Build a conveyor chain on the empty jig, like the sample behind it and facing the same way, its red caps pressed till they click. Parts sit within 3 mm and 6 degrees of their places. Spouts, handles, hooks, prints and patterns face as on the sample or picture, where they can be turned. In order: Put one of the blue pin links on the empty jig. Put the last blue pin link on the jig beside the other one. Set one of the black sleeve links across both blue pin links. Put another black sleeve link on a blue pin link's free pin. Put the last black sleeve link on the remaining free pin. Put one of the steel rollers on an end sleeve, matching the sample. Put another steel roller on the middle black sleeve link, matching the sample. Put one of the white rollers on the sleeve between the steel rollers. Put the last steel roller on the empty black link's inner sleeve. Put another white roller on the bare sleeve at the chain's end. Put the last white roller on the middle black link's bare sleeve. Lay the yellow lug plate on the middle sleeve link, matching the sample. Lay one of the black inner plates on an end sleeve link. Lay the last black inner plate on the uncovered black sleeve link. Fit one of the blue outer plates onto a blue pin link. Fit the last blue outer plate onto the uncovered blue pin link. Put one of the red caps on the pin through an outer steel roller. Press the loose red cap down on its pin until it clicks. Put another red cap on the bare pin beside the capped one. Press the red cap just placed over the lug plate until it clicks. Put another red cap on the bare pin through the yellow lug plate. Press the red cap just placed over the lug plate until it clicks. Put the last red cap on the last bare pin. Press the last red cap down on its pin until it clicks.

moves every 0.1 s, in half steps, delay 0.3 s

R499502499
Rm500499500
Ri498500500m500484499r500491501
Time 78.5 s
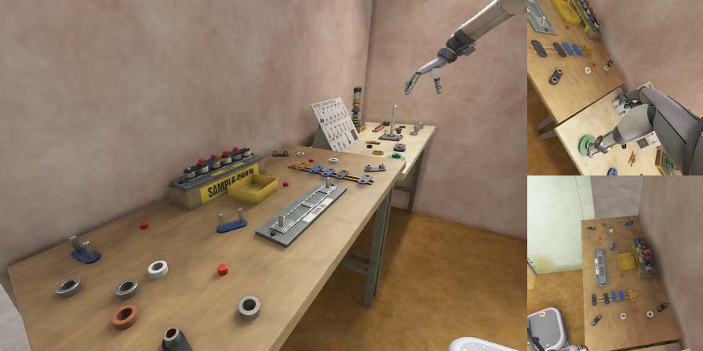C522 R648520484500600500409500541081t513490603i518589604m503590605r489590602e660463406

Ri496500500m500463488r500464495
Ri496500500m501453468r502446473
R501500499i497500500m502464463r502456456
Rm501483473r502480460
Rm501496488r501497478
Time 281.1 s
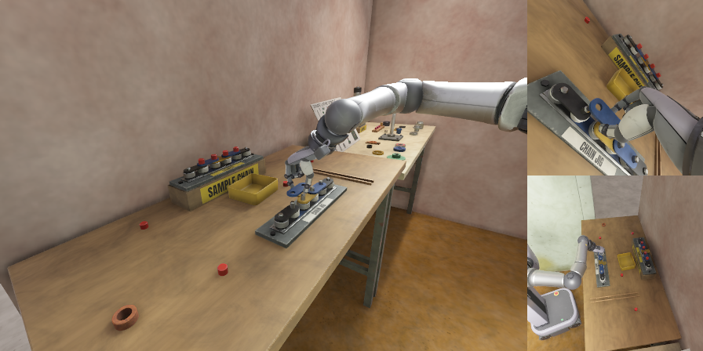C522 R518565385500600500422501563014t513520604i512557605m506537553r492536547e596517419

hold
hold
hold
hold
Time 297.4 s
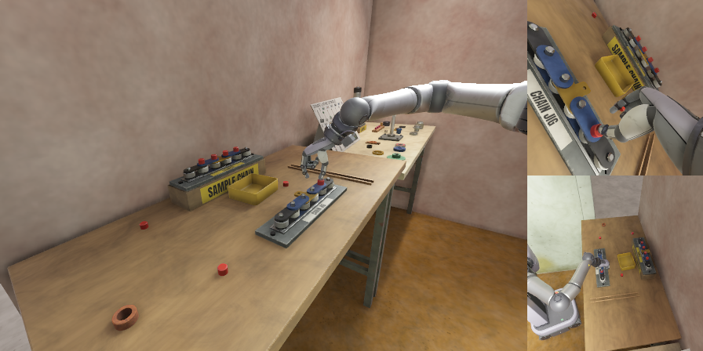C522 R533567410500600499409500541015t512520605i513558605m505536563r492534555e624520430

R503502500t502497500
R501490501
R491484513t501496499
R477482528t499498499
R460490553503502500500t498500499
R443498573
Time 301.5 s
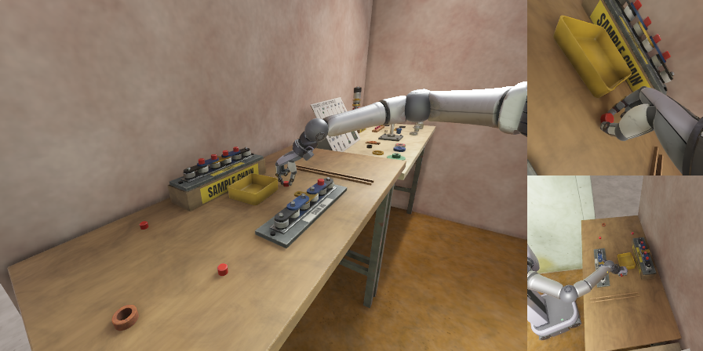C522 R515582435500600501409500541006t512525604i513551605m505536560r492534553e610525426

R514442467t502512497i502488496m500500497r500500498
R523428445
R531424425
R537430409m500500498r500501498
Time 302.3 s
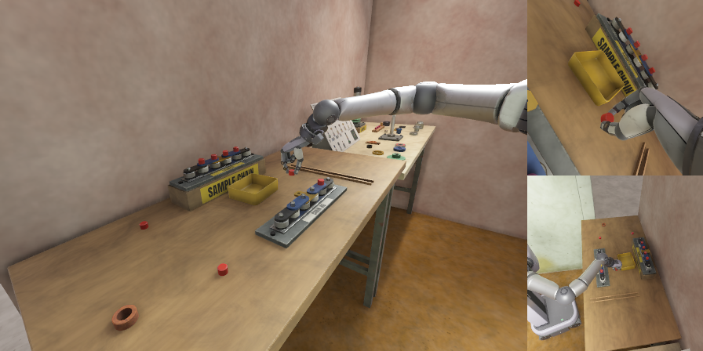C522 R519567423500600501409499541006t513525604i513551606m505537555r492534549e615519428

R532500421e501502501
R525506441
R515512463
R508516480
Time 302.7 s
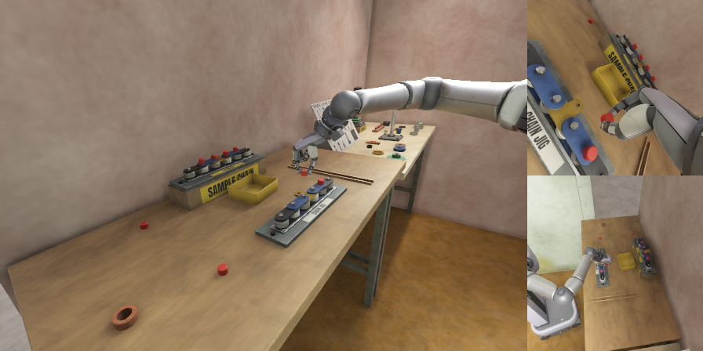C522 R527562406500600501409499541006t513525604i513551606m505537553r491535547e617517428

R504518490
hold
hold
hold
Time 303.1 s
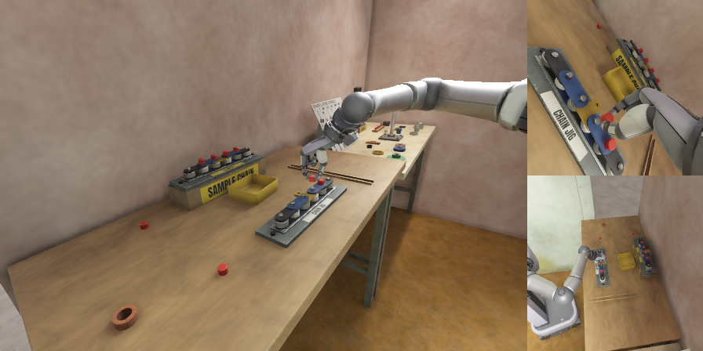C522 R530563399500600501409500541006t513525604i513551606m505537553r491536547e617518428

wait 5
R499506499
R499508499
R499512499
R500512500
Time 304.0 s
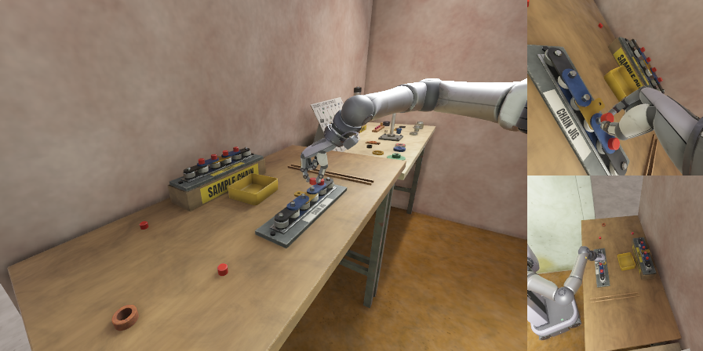C522 R530564398500600500409500541006t513525604i513551606m505537553r491536547e617518428

R500514500
R500514500
R500512500
R500512497
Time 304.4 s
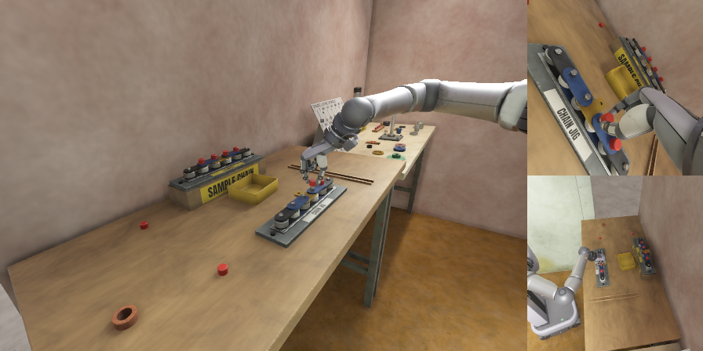C522 R530566398500600500409500541006t513525604i513551606m505537553r491536547e616518428

R500512497
R500514497
R501514499
R500512500
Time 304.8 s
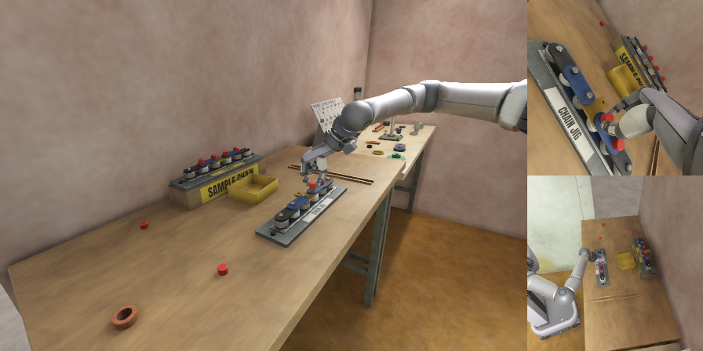C522 R530568398500600500409500541006t513525604i513551606m505537553r491536547e616519428

hold
hold
hold
Rt501506498i501494498
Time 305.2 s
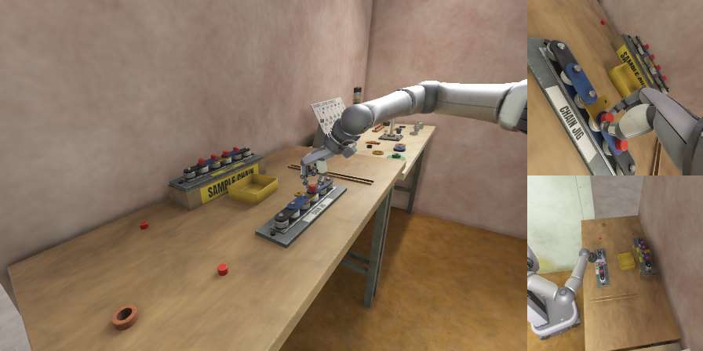C522 R530570398500600500409500541006t513525604i513551605m505537553r491536547e616520428

R501502499t499500500i500500501
Rt500499500i500502500
R501500499t500497500i500503500
R499498499t501496500i500503499
R499494499t500496500i499505500m500500502r500499502
R499490499t500498500i500504500m500499504r500499504
R499488499i500502500r500500505
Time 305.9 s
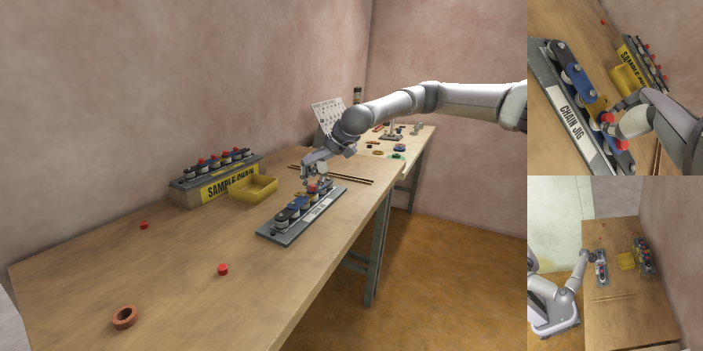C522 R530570398500600500409500541009t513524605i513554606m505537553r491536547e616520428

R497488500m500499506r501499505
R493490502r501499504
R490492505m500500504r500499503
R489496503r500500502
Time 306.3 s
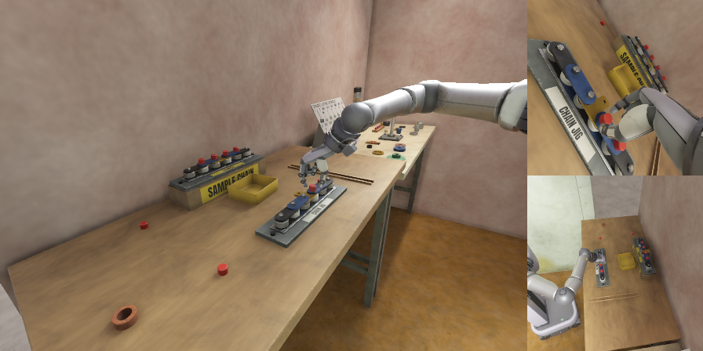C522 R530568398500600500409500541014t513520604i513558606m505537556r491535550e616519428

R487498505499500501500m500500502
R487500505
R487502505m500501501
R489502503
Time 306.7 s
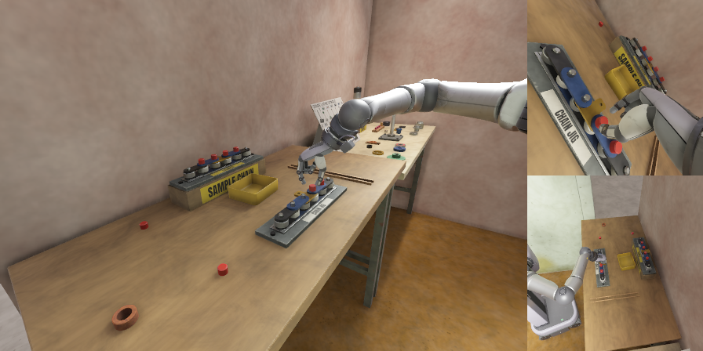C522 R529567399500600500409500541014t513520604i513558606m505536561r492534555e615518428

R492502503
R493504502
hold
R499508499
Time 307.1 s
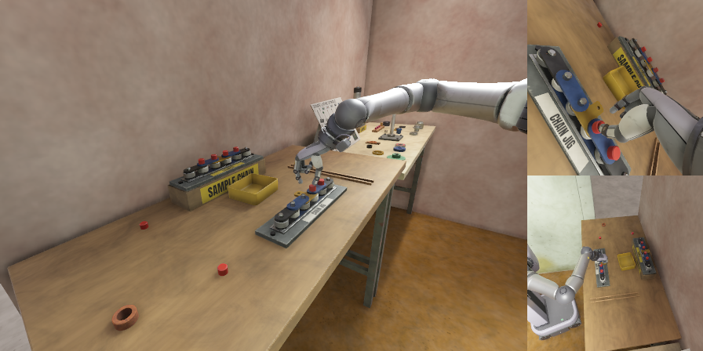C522 R527566400500600500409500541014t513520604i513558606m505537562r492534555e614518428

R500512500
R500516500
R500520500
R500524500
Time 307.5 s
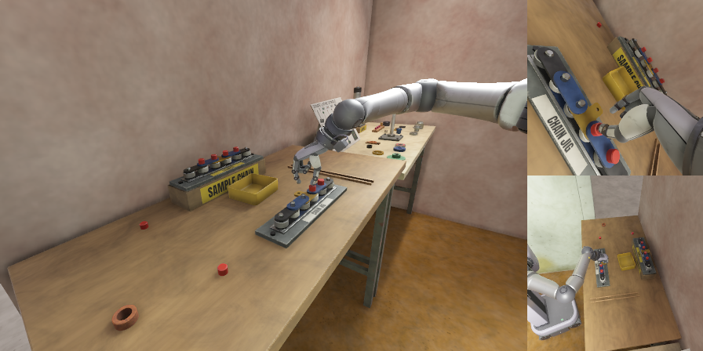C522 R526567400500600500409500541015t513520604i513558606m505537562r492534555e614518428

R500528500
R500532500
R499534501e497518500
R500536503t500501501
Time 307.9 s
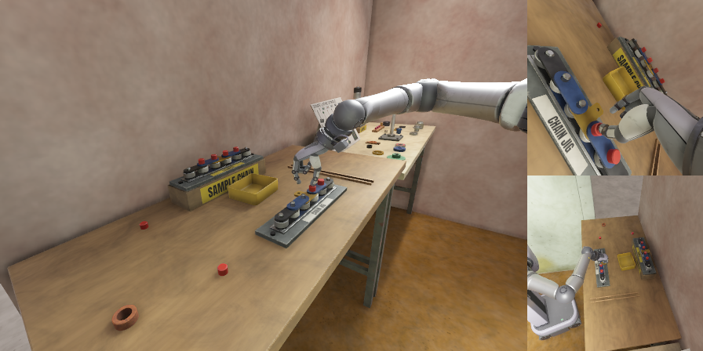C522 R526567400499600499409500541015t513520604i513558606m505537562r492534555e614518428

R500540503
R500542503t501501501
R500546503
R500548503
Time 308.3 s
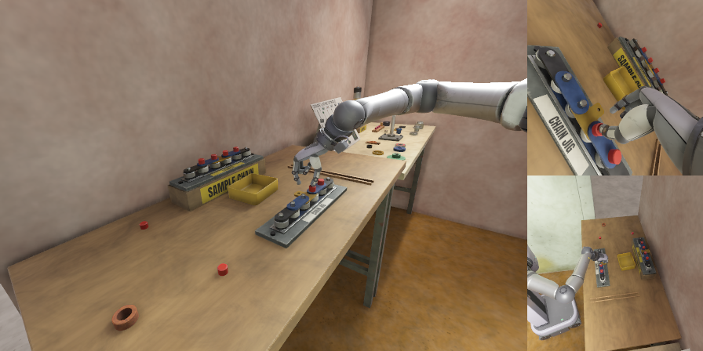C522 R526567400499600499409500540015t512520604i513558606m505537562r492534555e613519428

R494506503500500500500t502500501
hold
Rt503499502
R497508500501500501500
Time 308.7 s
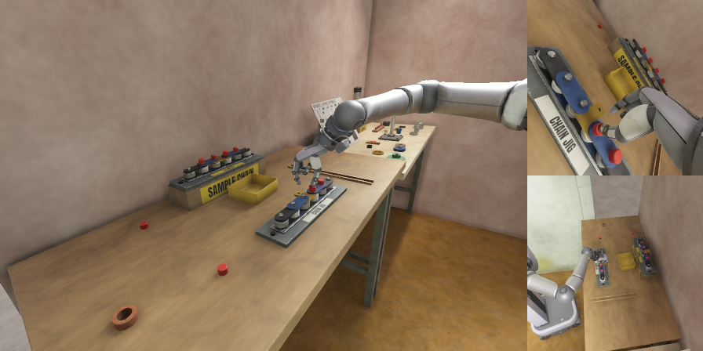C522 R526567399499600499409500540014t511521604i513558606m505537562r492534555e613519428

Rt503503500
hold
R499508499t503502500i500501500
R499500499t504501500i500502500
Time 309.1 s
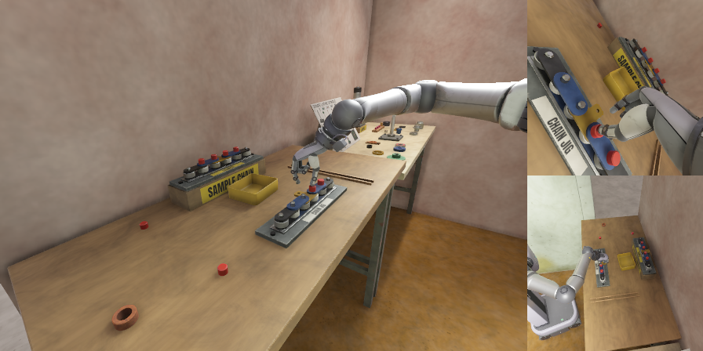C522 R525567400500600499408500540016t512519606i513558606m505537562r492534555e613519428

R498488496t504500499i500502500
R488484483500496500500
R475484466501492501500t499499499
R452492442500486500500t498499500e444496478
R435498421500482500500e421498465
R423502404500478500500e410504455
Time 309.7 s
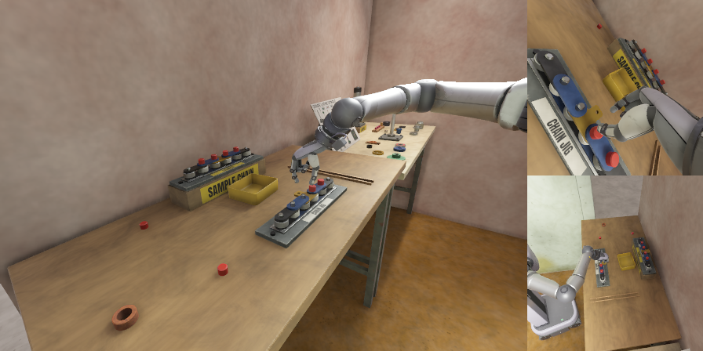C522 R524565399500600499408500540017t515519605i513560606m505537562r492534555e613518427

R417502396501476501500t499500500e404502444
R414502393501474501500e403504435
R414502393501474501500e408502429
R415502392500474500500e410504420
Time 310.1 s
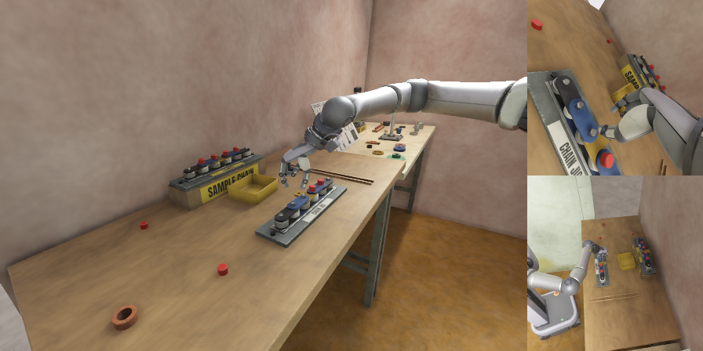C522 R515564388500600499405500531018t513518605i513560606m505537562r492534555e602518422

R415502392500474500500e419502414
R414502393501474501500e420506404
R414502393501474501500e425510395
R415512394500474503500
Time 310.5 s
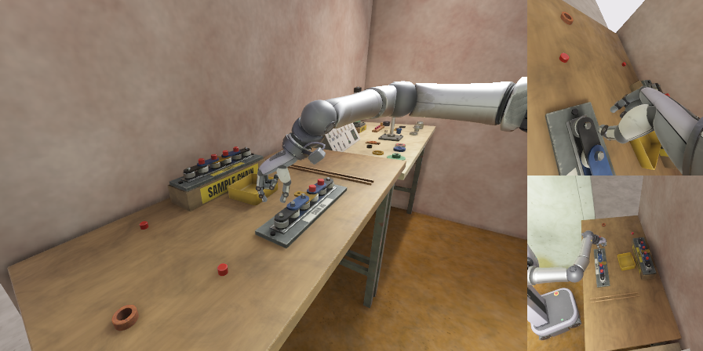C522 R501564371500600500401500517018t513518605i513560606m505537562r492534555e586518411

R420528398500476503500
R431546412500478503500
R446558431501484501500
R466556457501490501500
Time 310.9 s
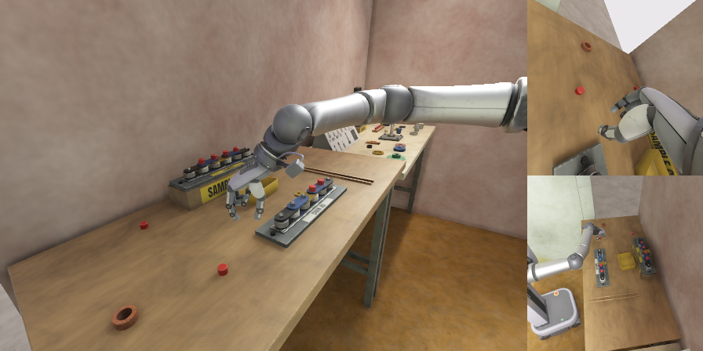C522 R487564353501600500400501502018t513518605i513560606m505537562r492534555e573519394

R482546478
R493528493499498501500
R499514499
hold
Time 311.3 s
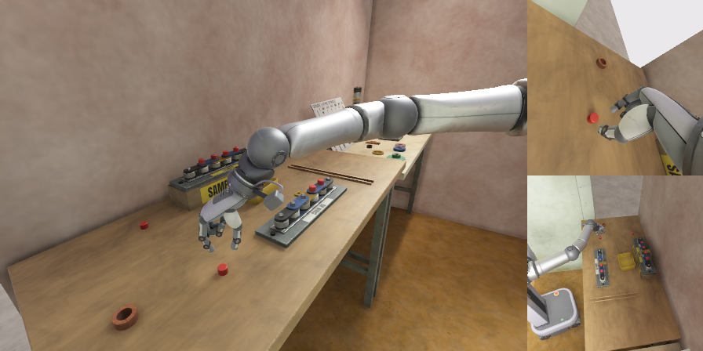C522 R477572340500600501400500491018t513518605i513560606m505537562r492534555e567524376

hold
hold
hold
hold
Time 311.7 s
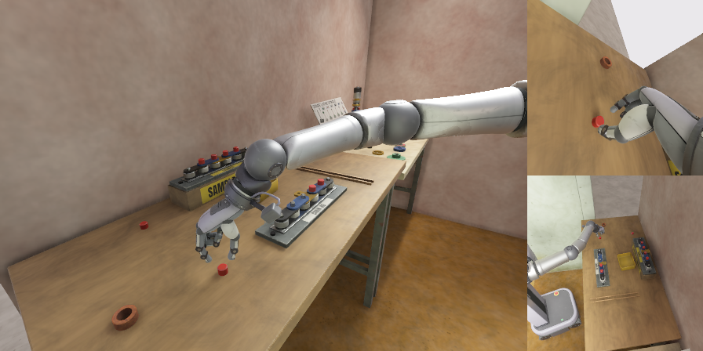C522 R476576339500600500400500490018t513518605i513560606m505537562r492534555e567526374

R501506499
R501510499
R504516498
R504522498
R504526498
R501526499
R501522499
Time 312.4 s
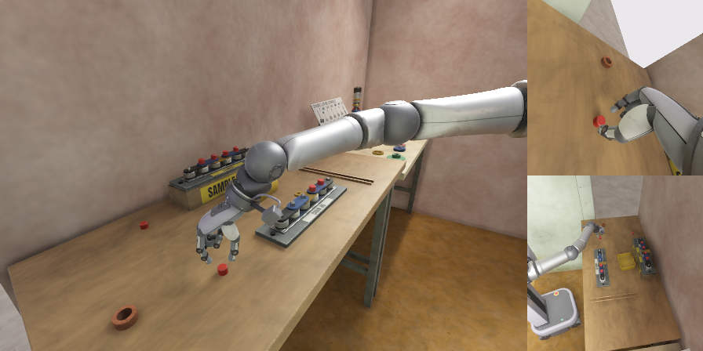C522 R476577339500600500400500490018t513518605i513560606m505537562r492534555e567526374

R500516500t500505500i500495500
R500510500i500494500
R500506500t500505500i500494500
Rt500505500i500494500
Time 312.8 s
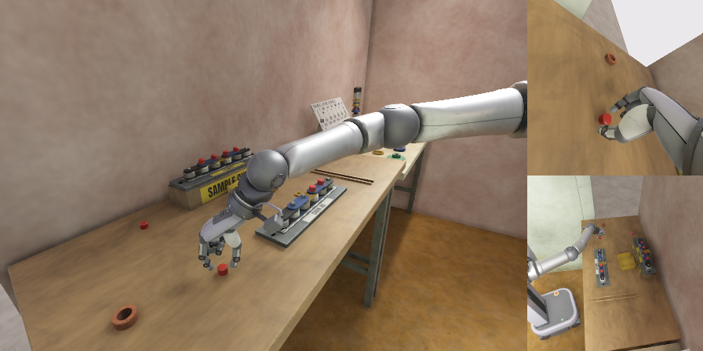C522 R476581339500600500400500490018t513518605i513560606m505537562r492534555e567528374

Ri500494500
Rt500505500i501494500
Rt500504499i501495499
Rt500508497i501492497m500500498r500500498
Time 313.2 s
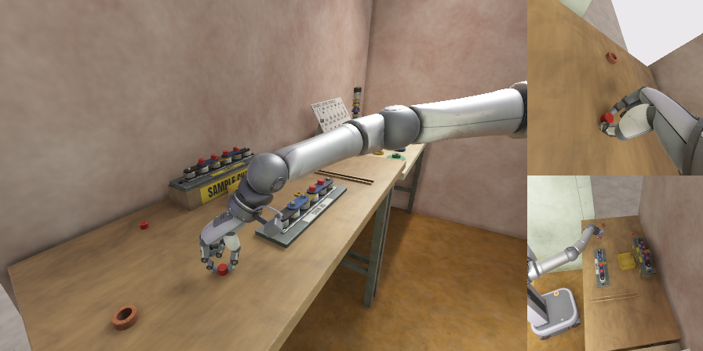C522 R476582339500600500400500490009t513524605i513554606m505537562r492534555e567528374

Rt501512496i502488495m500500497
Rr500500497
Rt501513496i502488496m500500497
R501498499r500500498e499504504
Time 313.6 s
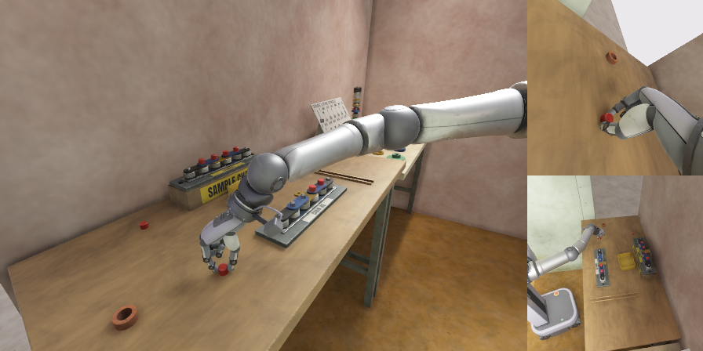C522 R476582339500600500400500490007t513525605i513552606m505537562r492534555e567528374

R501492499m500500497r500500498e502504507
R506474505e504492520
R513452515500502500500t502512497m500500497r500500498
R531434531500504500500
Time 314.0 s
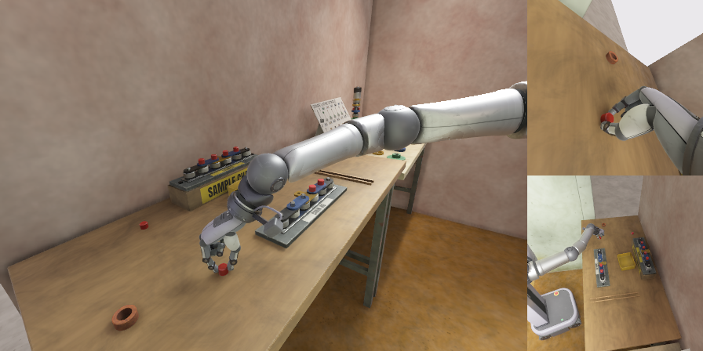C522 R476582339500600500400500490006t512525604i513551605m505537558r492534552e567528374

R550424552500508500500m500500498r500500498
R566424570500510500500m500500498r500501498
R580434582500512500500e557456615
R587452589501514499500e565466609
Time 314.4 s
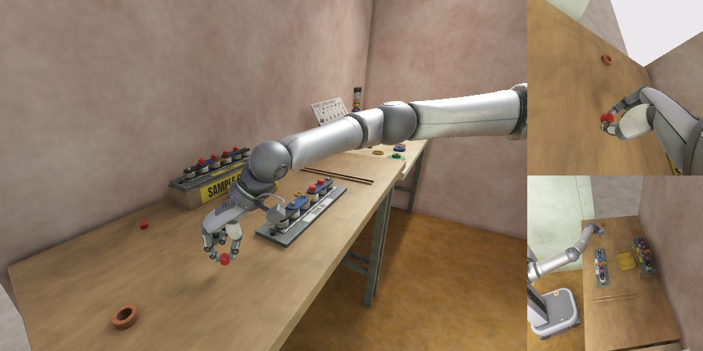C522 R478575341500600500400500491006t513525604i513551606m506537555r492534550e568526379

R590472591501514499500e571482603
R589488593500514497500m500501499r500501499e577488596
R589496593499514499500e581494589
R589502593499514499500e590494583
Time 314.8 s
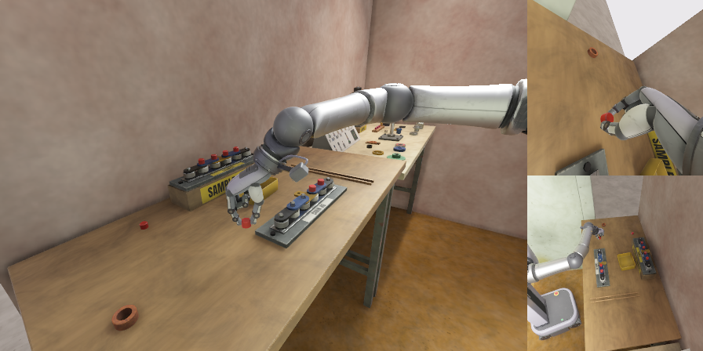C522 R490564354499600500400499498006t513525604i513551606m506537554r492535548e576518398

R590502591501514499500e594498576
R587502589501514499500e595496566
R583500584501514499500e594498557
R569502572499512499500e584502545
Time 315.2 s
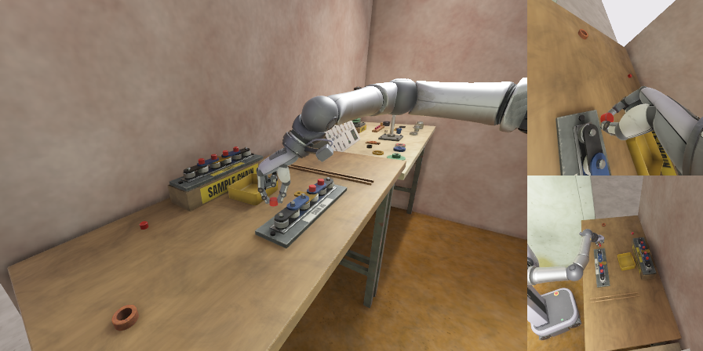C522 R504562369499600500400499506007t513525604i513551606m506538553r492536547e589516413

R553504555
R534512534
R518516516501502499500
R507518507501502499500
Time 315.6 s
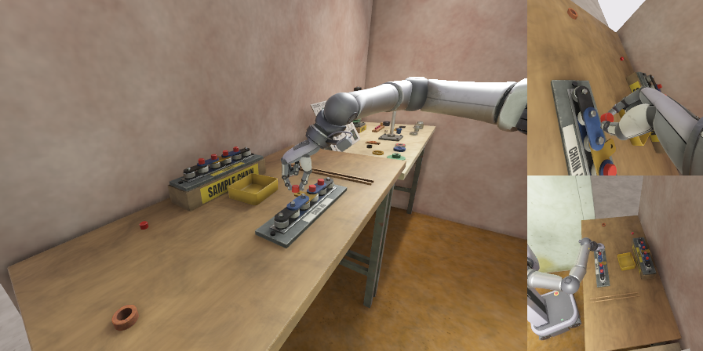C522 R518562384499600500401499514007t513526604i513551606m506538553r492536547e604516423

hold
hold
hold
hold
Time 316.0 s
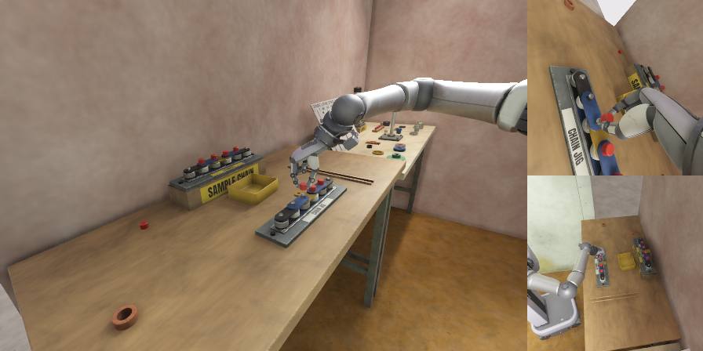C522 R522564388500600500401500516007t513526604i513551606m506538553r492536547e609517426

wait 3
R499504499
R499506499
R499510499
R499512499
R500512497
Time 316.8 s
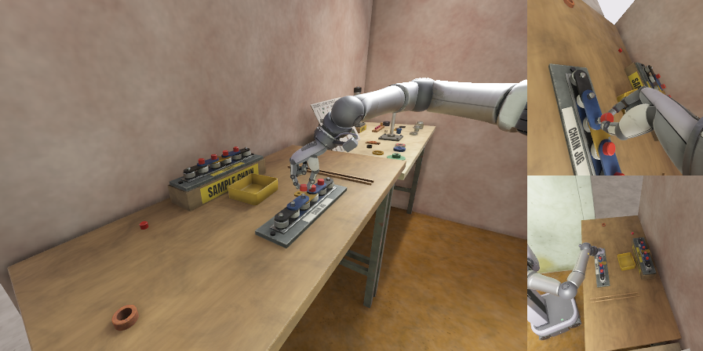C522 R522564389500600500401500516007t513526604i513551606m506538553r492536547e609517426

R501512499
R501514499
R500514500
R500514500
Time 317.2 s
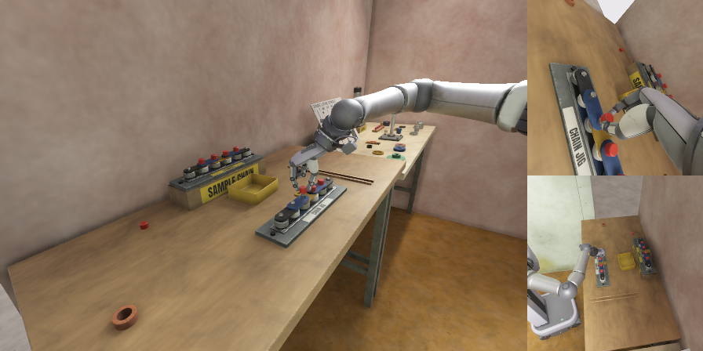C522 R522566389500600500401500516007t513526604i513551606m506538553r492536547e609518426

R499514499
R500514497
R500514497
hold
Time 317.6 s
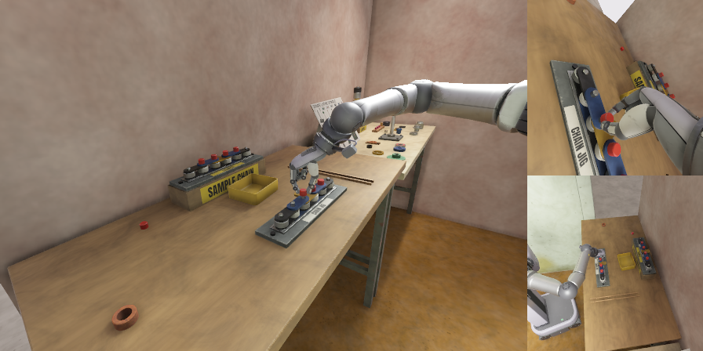C522 R522568389500600500401500516007t513526604i513551606m506538553r492536547e609518426

hold
R500504500
Rt503513496
hold
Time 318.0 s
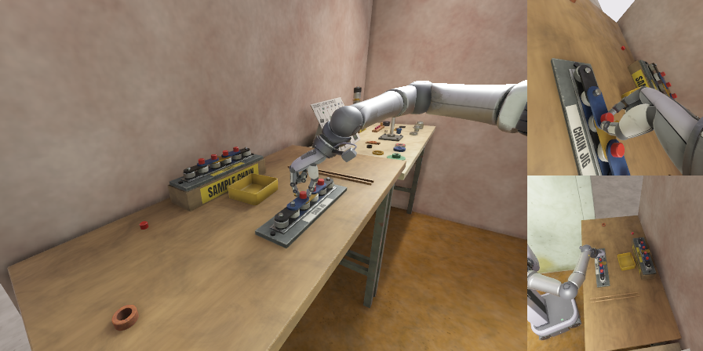C522 R522570388500600500401500516007t513526604i513551606m506538553r492536547e609519426

hold
Rt501506498i501494498
Rt499500500i500499500
R500502497t499498500i500501500
R501500499t500497500i500503500
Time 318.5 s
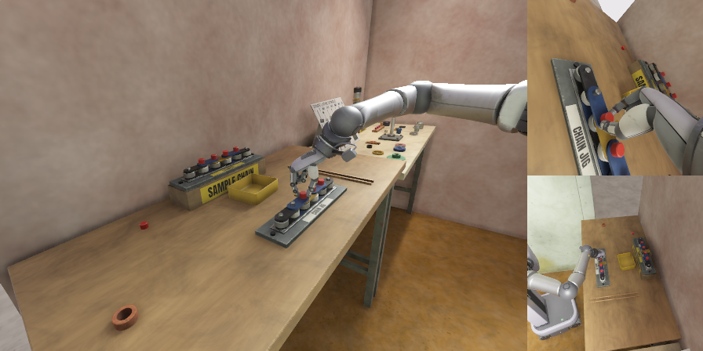C522 R522570389500600500401500516007t514526604i513551606m506538553r492536547e609519426

R501498499t500496500i500504500
R500494500t500496500i500506500m500500502r500499502
R499490499t499498500i499504500m500499505r500499504
R499488499r500498505
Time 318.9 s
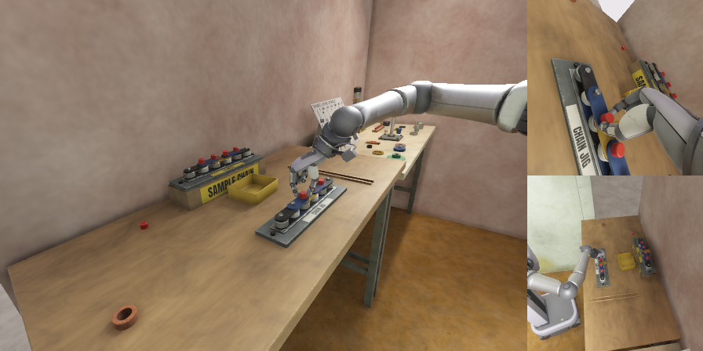C522 R522570389500600500401500516010t513523605i513553606m506538553r492536547e609519426

R496488499m500500505r500499505
R493490499r500499504
R490494499m500500502r500500503
R489496500m500500502
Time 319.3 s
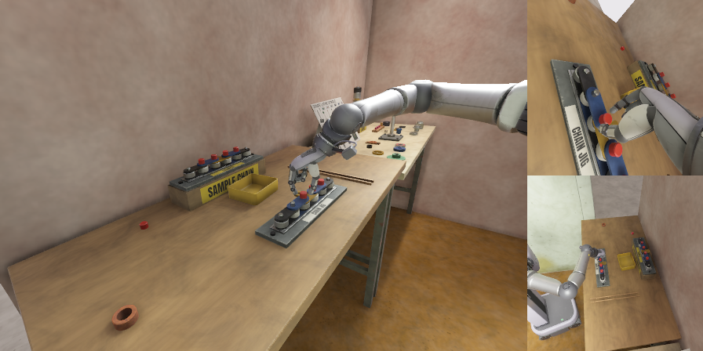C522 R522568389500600500401500516015t513520605i512558606m506537557r492535550e609518426

R486498501r500500501
R486500501
R487500502m499500501
R487502502
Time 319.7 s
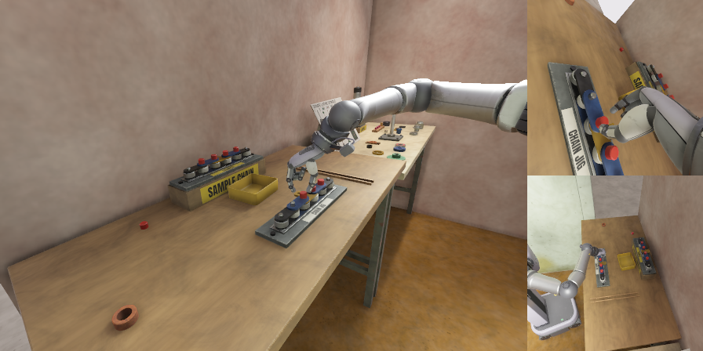C522 R521567389500600500401500516015t513520605i512559606m506537560r492534555e608518425

R490502502
R493504499m500500501
R496506499
R499508499m500499501e497510500
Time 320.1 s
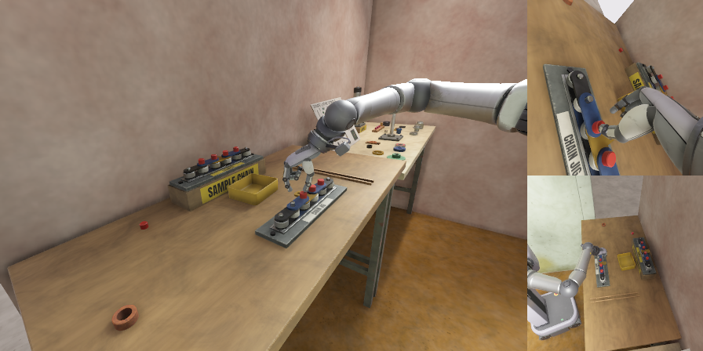C522 R518566389500600500401500516015t513520605i512559606m505537561r492534555e606517425

R500512500
R500516500t500501500
R500520500
R500524500500500500500
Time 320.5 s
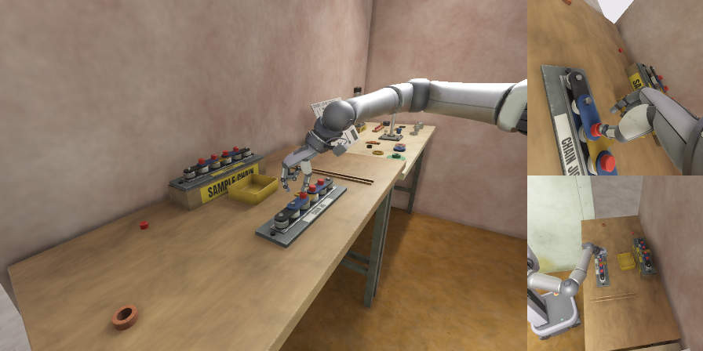C522 R517566389500600500401500516015t512520605i512559606m505537562r492534555e605518424

R500528500
R499532501t501501500
R500534503
R500538503
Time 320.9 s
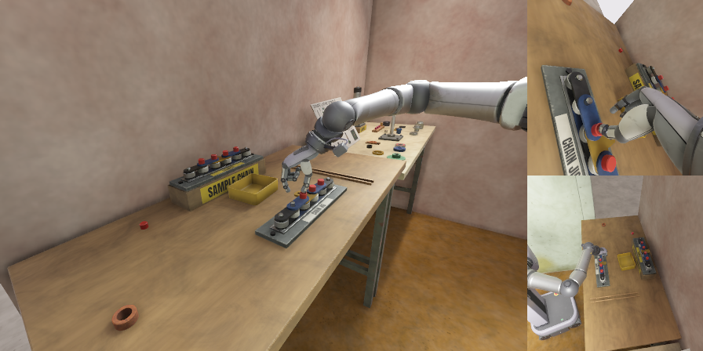C522 R517567389500600500401500516015t512520604i512559606m505536562r492534555e605519424

R500540503t502502501
R500542503
R499546501
R497548503
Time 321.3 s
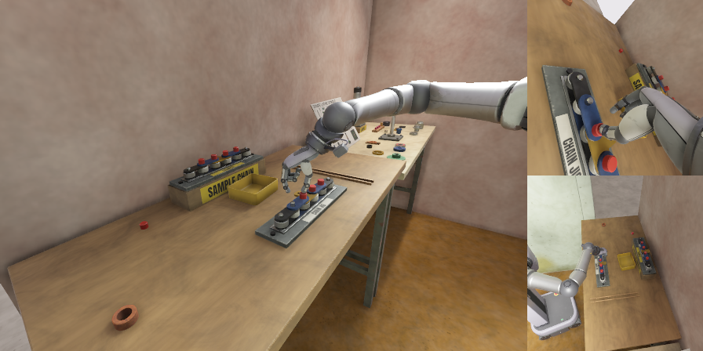C522 R518567389500600500401500516015t512520604i512559606m505536562r492534555e605519424

R493506502500500500500t503501501
R497506503
hold
hold
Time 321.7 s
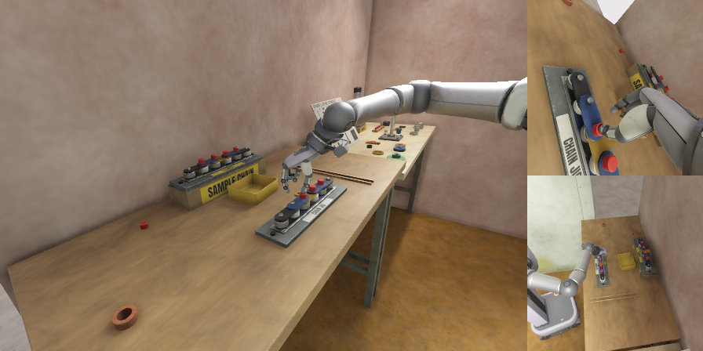C522 R518567389500600500401500516014t511520604i512559606m505536562r492534555e605519424

hold
Rt502503500
Rt502502500
R501498499t502500500i500502500
